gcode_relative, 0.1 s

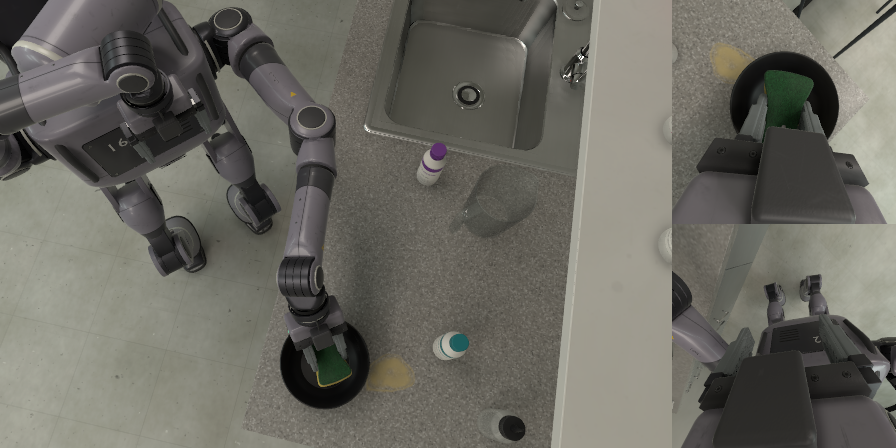R 275 47 462, 0 0 -100, 0 -100 0, 94. L 697 82 259, 57 -11 -82, -16 -99 2, 45. Camera 747 58 1227, -26 17 -95, 53 85 1

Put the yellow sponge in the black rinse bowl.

T2 G91 G1 X-0.2 Y-0.3 Z-13.1 A0.0 B0.0 C0.0 S42.7
